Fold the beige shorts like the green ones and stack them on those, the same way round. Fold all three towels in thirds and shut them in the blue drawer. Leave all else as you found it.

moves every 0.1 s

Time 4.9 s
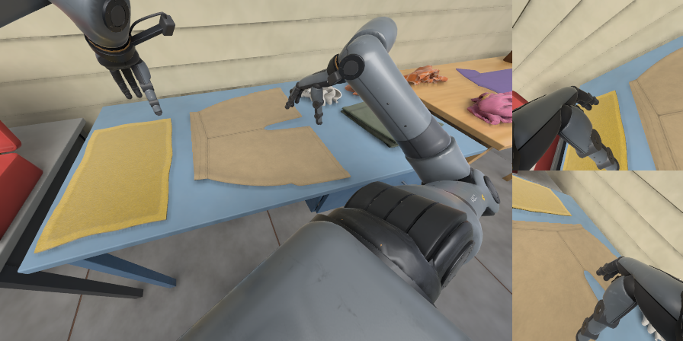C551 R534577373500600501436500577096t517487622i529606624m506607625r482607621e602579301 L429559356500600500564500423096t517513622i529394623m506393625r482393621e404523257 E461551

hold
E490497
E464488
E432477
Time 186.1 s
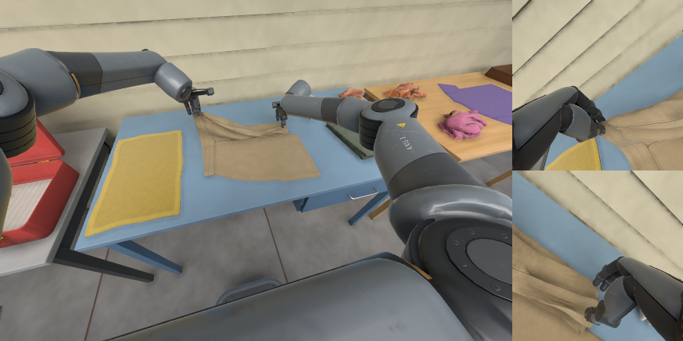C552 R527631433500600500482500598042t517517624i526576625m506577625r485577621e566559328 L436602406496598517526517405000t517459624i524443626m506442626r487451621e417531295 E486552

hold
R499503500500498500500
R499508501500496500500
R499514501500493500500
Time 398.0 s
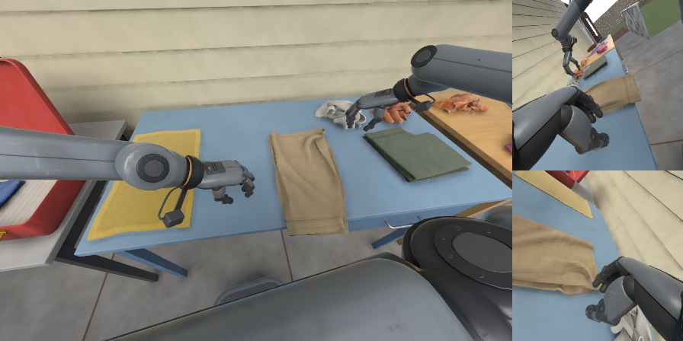C552 R587597379505600507414501550038t517520624i526574625m506575625r485575621e615531281 L485600310515599508413517454030t517476624i526430625m506430624r485430621e389512261 E486552

R477503494498492497500
R471506492497488496500
R468509492496486496500
R469511493496486496500
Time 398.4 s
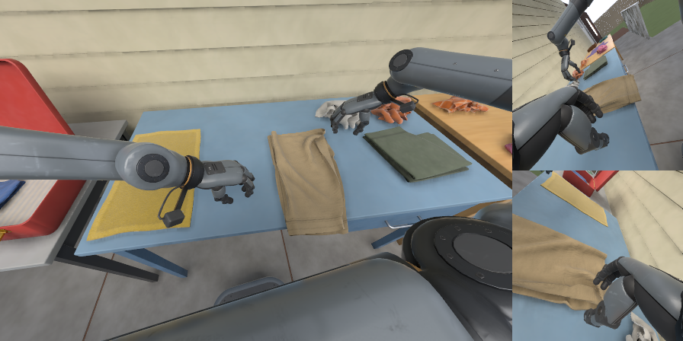C552 R575600376510599504406508534049t517514624i527579625m506580625r484580621e614532284 L486600310515599508413517454030t517476624i526430625m506430624r485430621e389512261 E486552

R473514493496485495500
R476516493496485495500
R480518495496485495500
R485520496496485495500
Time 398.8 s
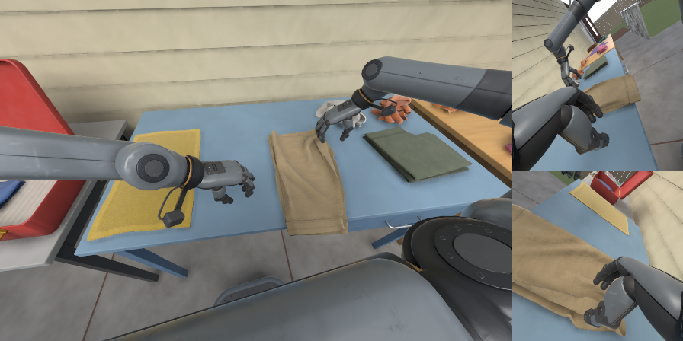C552 R566607373517598501402517511050t517514624i527580625m506580625r484580621e611536292 L485600310515599508413517454030t517476624i526430625m506430624r485430621e389512261 E486552

R491523498496488496500
R496526499497491497500
R499529499
R500530500e497508507
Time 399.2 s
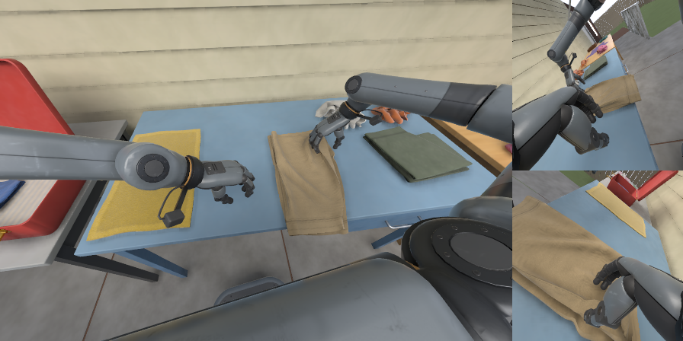C552 R564619373521598499402521500050t517514624i527580625m506580625r484580621e609541298 L486600310515599508413517454030t517476624i526430625m506430624r485430621e389512261 E486552

R501526500e497505506
R500518500
R500509499
R500503499
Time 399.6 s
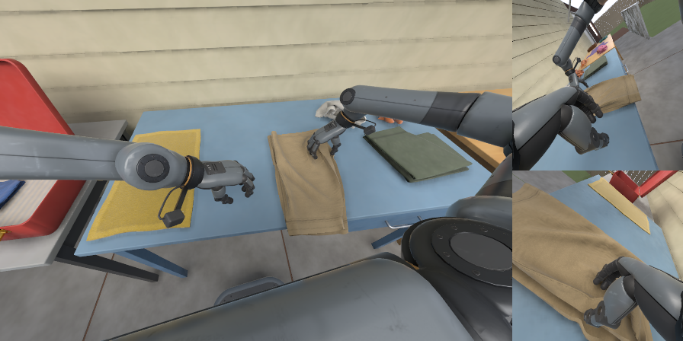C552 R564626373521598499402521500050t517514624i527580625m506580625r484580621e608543299 L486600310515599508413517454030t517476624i526430625m506430624r485430621e389512261 E486552

hold
hold
R503500501
R507500501
R511500502
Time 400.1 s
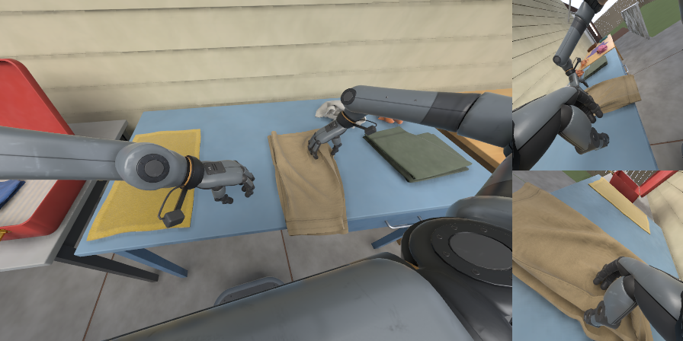C552 R566626373521598500402521500050t517514624i527580625m506580625r484580621e608543299 L486600310515599508413517454030t517476624i526430625m506430624r485430621e389512261 E486552

R515500503
R516500503
R515500503
R515500503
